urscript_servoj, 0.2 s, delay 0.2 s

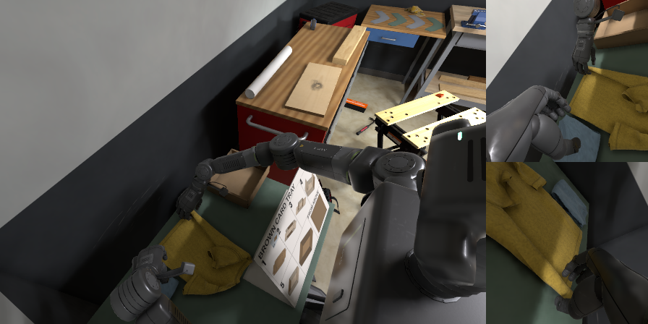R joints 63 22 -87 46 113 -43 -79, 587 -121 824, 17 -2 -98, 18 98 1, 35, tips 15 22 125, 21 72 126, 4 72 125, -13 73 122, -27 74 110. L joints 27 7 -9 106 30 -97 -20, 481 122 983, 0 0 -100, -75 66 0, 47, tips 15 -16 125, 21 -78 125, 4 -78 126, -12 -78 122, -28 -80 109. Torso joints 394. Base. Camera 170 188 1689, 31 -57 -76, -89 -46 -2
servoj([1.1045, 0.3823, -1.5126, 0.8035, 1.9672, -0.7537, -1.3720]) # right
rq_move(163) # right
set_thumb([0.015, 0.022, 0.125]) # right
set_index([0.021, 0.072, 0.126]) # right
set_middle([0.004, 0.072, 0.125]) # right
set_ring([-0.013, 0.073, 0.122]) # right
set_little([-0.027, 0.074, 0.110]) # right
servoj([0.4759, 0.1179, -0.1657, 1.8486, 0.5160, -1.6953, -0.3515]) # left
rq_move(131) # left
set_thumb([0.015, -0.016, 0.125]) # left
set_index([0.021, -0.078, 0.125]) # left
set_middle([0.004, -0.078, 0.126]) # left
set_ring([-0.012, -0.078, 0.122]) # left
set_little([-0.028, -0.080, 0.109]) # left
set_torso([0.394])
set_base([0.000, 0.000, 0.0000])

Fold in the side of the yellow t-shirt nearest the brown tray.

servoj([1.0989, 0.3734, -1.5077, 0.7878, 1.9689, -0.7546, -1.3829]) # right
rq_move(184) # right
set_thumb([0.015, 0.027, 0.124]) # right
set_index([0.021, 0.069, 0.125]) # right
set_middle([0.004, 0.070, 0.125]) # right
set_ring([-0.013, 0.070, 0.122]) # right
set_little([-0.027, 0.072, 0.110]) # right
rq_move(130) # left
set_little([-0.028, -0.081, 0.109]) # left
set_base([0.000, 0.000, -0.0001])
